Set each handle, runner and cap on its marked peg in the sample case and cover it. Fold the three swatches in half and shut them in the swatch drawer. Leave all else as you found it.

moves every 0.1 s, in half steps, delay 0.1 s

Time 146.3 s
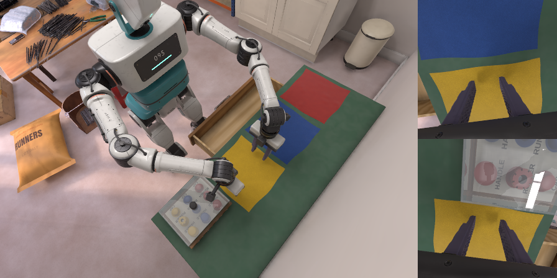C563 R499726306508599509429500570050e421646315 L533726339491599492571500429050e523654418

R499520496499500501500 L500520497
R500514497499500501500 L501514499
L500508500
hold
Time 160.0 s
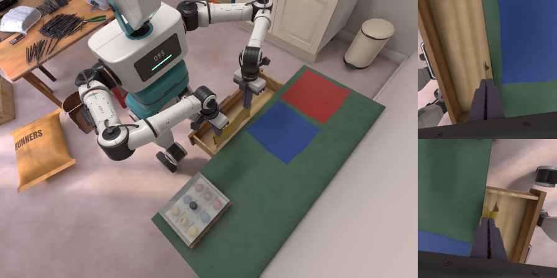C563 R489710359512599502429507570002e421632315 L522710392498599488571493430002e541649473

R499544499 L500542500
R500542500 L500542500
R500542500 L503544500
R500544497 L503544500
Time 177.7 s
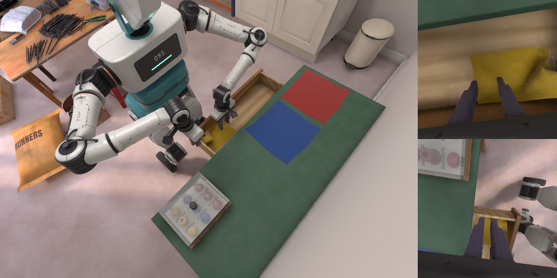C563 R466698345507599508428500570013e394628305 L495755395500600501430501429040e535670455

R497500497 L494526497
hold
L500502500
hold
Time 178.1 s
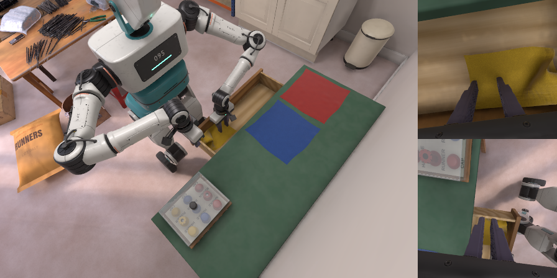C563 R466698344507599508428500570013e394628305 L494758395500600500430501428040e534672455

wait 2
L500502500
L500504500
L500504500
hold
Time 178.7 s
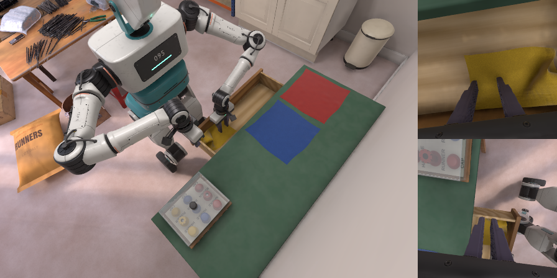C563 R466698344507599508428500570013e394628305 L494759395500600500430500428040e534672455

L500504500
hold
L500502500
L500502500
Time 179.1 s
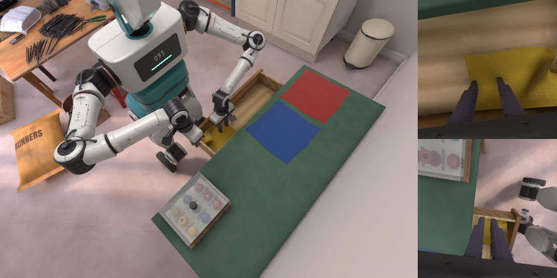C563 R466698344507599508428500570013e394628305 L494759395500600500430501428040e534673455

L500504500
hold
hold
L500504500500500500497
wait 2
L500506500
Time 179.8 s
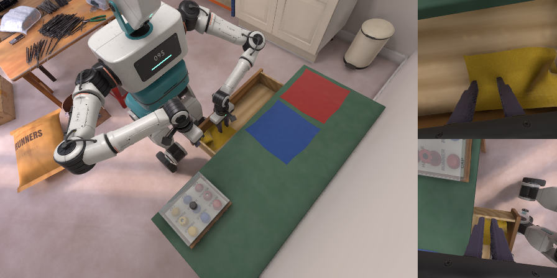C563 R466698344507599508428500570013e394628305 L494760395500600500430500428038e534673455

L500506500500500500497
hold
L501504501500500500497
hold
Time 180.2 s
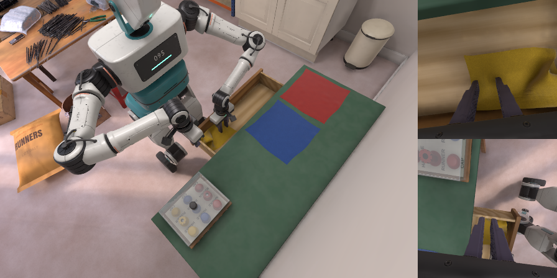C563 R466698344507599508428500570013e394628305 L494760395500600500430500429033e534673455

R500500500 L499504501500500500497
hold
L499506501501500501497
hold
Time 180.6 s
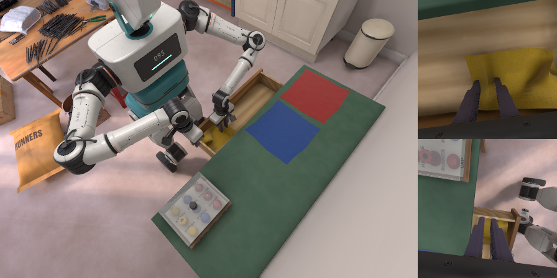C563 R466698344507599508428500570013e394628305 L494760395500600500430500429027e534673455

L499504501500500500497
hold
L501504501500500500497
hold
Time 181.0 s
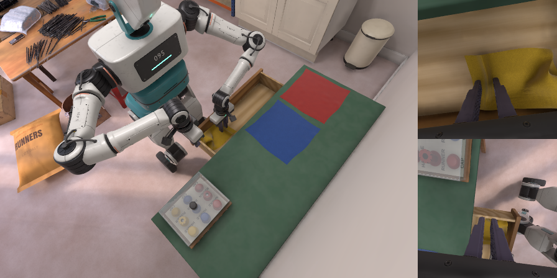C563 R466698344507599508428500570013e394628305 L494760395500600500430501429022e534673455

L499506501500500500497
hold
L499504501501500501497
hold
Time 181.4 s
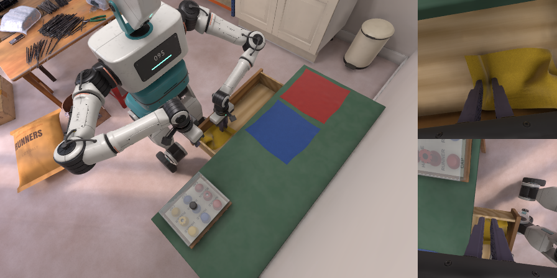C563 R466698344507599508428500570013e394628305 L494760395500600500430501429017e534673455

L500506500500500500497
hold
L500506503500500500497
hold
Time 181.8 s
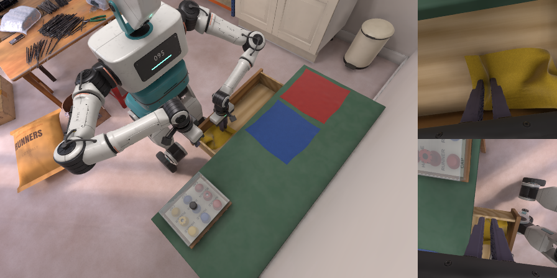C563 R466698344507599508428500570013e394628305 L494760395500600500430501429012e534673455

L499504501500500500497
hold
L499506501500500500497
hold
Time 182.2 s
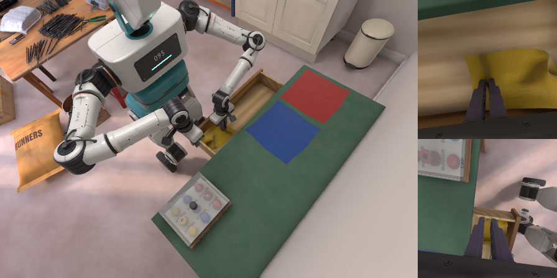C563 R466698344507599508428500570013e394628305 L494760394501600500430501429002e534673455

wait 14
L500498503
L500492503
hold
hold
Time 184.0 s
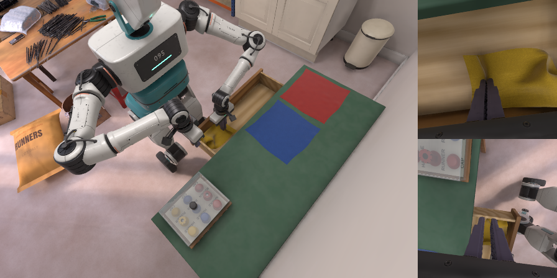C563 R466698344507599508428500570013e394628305 L494759395501600500430501429002e534672455

hold
L501498499500500500540
L500496497500500500540
L500498497500500500540
L500500500500500500540
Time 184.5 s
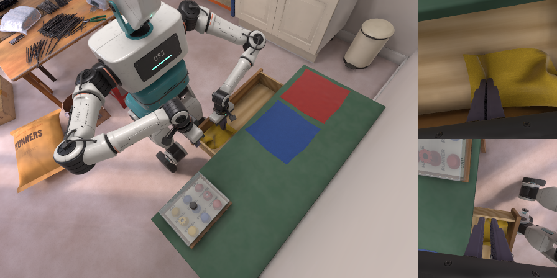C563 R466698344507599508428500570013e394628305 L494758395501600500430501429002e534672455

L500500500500500500540
L500500500500500500540
L500500500500500500539
hold
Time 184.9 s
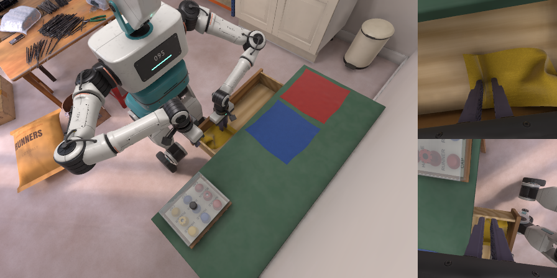C563 R466698344507599508428500570013e394628305 L494758395501600500430501429040e534672455

hold
hold
hold
hold
L506502500499500501500
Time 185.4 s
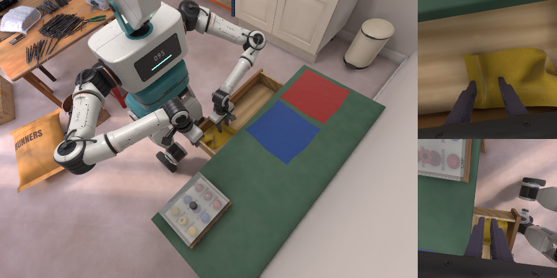C563 R466698344507599508428500570013e394628305 L494758395501600500430501429046e534672455

L510504502
L508506503
L501508501501500501500
hold
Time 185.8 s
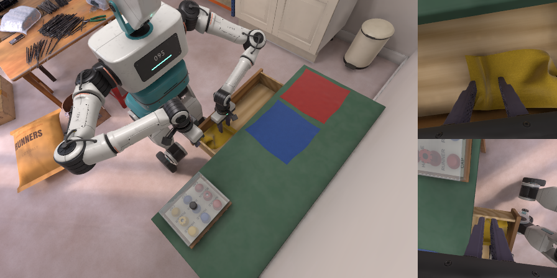C563 R466698344507599508428500570013e394628305 L495759395500600500430500428046e534672456

hold
L500500500
hold
hold
L500502500
hold
L500504500
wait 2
L501504501
L505502506
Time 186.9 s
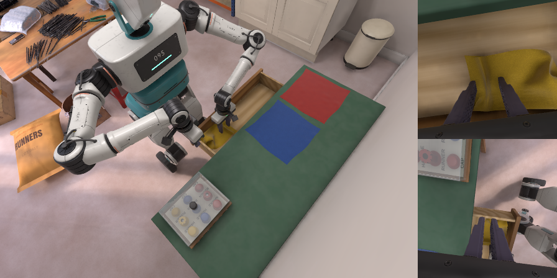C563 R466698344507599508428500570013e394628305 L495760395499600500430499429046e534672456

L511504512
L515504516
L518504519
L518504519
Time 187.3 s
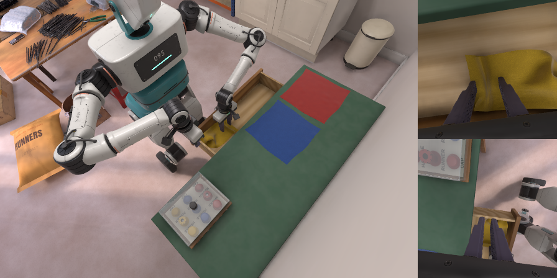C563 R466698344507599508428500570013e394628305 L498760398499600500430499429046e535671460

L518504519
L518504519
L518504519
L516504520
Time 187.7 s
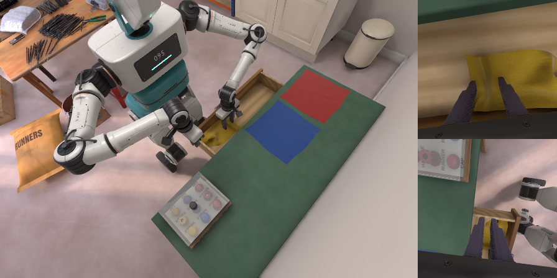C563 R466698344507599508428500570013e394628305 L502760401499600500430499429046e536670464

L516504520
L519506520
L519504520
L519504520
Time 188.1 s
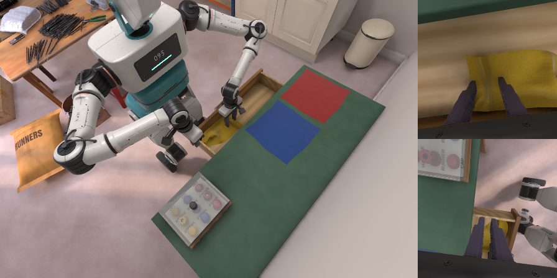C563 R466698344507599508428500570013e394628305 L505760405499600500430499429046e537668469

L518504519
L518504519
L515504519
L509504513
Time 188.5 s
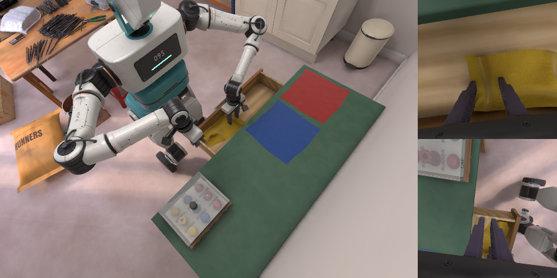C563 R466698344507599508428500570013e394628305 L508760408499600500430499429046e537667472

hold
hold
hold
L505506506
L511506512501500499500
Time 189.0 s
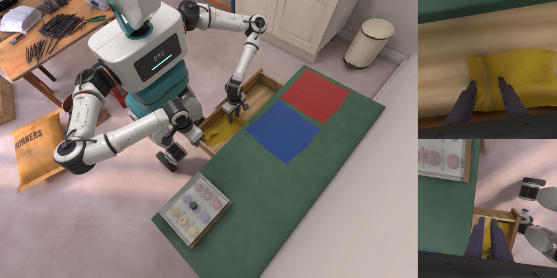C563 R466698344507599508428500570013e394628305 L509760409499600500430499429046e537666474

L516504518
L521506522501500499497
L525506526501500499496
L527504529501500499509
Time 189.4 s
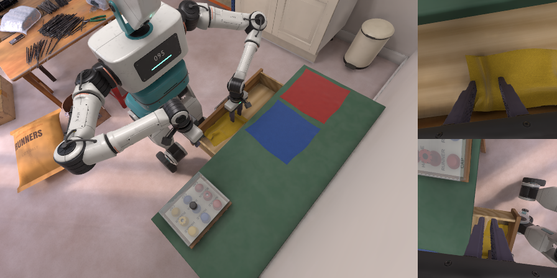C563 R466698344507599508428500570013e394628305 L513760413500600500430500429044e537664479

L530504529
L530504529
L530504529
L530504529
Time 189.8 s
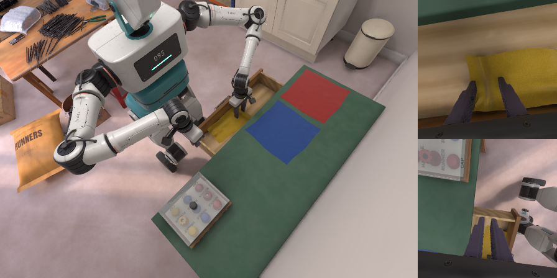C563 R466698344507599508428500570013e394628305 L519760419500600500430500429046e536662485

L530504529
L529504528
L530504529
L530504529
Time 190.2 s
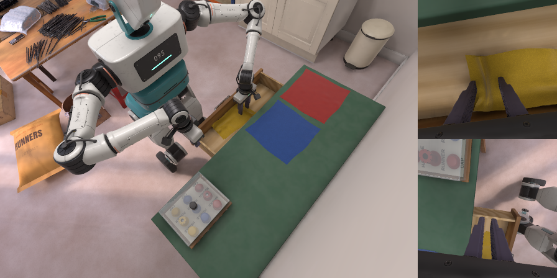C563 R466698344507599508428500570013e394628305 L525760424500600500430500429046e536660490

L529504531
L529504531
L529504531
L527504529
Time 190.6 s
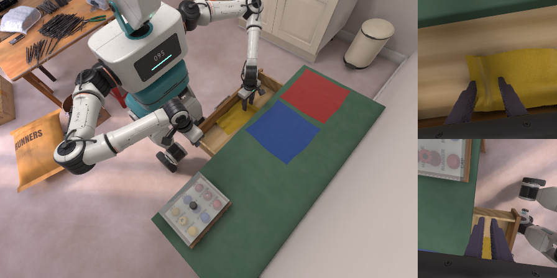C563 R466698344507599508428500570013e394628305 L531760430500600500430500429046e534657497

L527504529
L529504531
L529504531
L529504531
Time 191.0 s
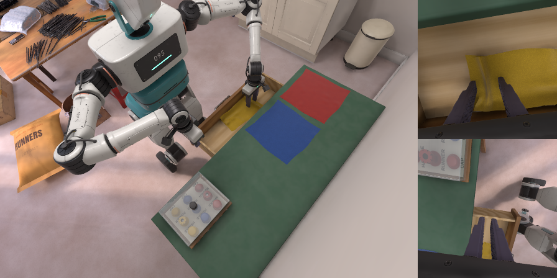C563 R466698344507599508428500570013e394628305 L537760436500600500430500429046e532655501

L529504531
L529504531
L527504529
L529504531
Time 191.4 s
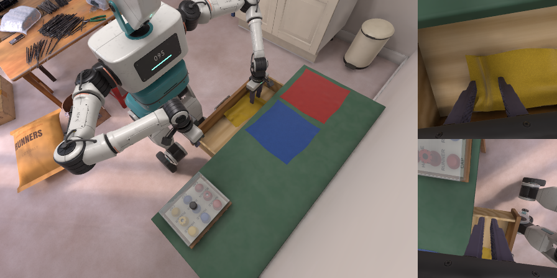C563 R466698344507599508428500570013e394628305 L543760442500600500430500429046e531653505

L527504532
L526504531
L526504528
L522504523
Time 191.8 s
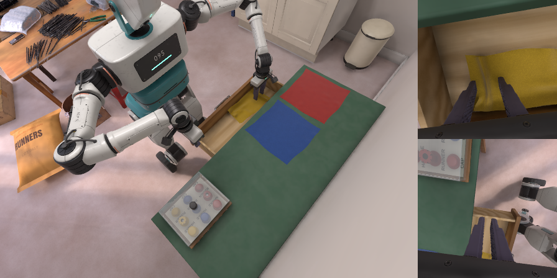C563 R466698344507599508428500570013e394628305 L549759448500600499430500429046e529651508

L515504516
L507504510
hold
hold
